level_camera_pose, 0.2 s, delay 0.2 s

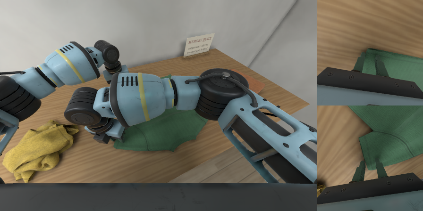R -159 407 153, 5 100 0, 98 -5 -19, 30. L -198 404 443, 2 99 10, 92 -6 40, 30. Base. Head 0 52. Camera 1227, 0 79 62, 100 0 0
R460602288505600500598495481030 L451601361502599510592494540030 B500500500 E500500

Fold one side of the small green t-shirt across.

R460603288505600499598495481030 L450602361501599510592495540030 E501500
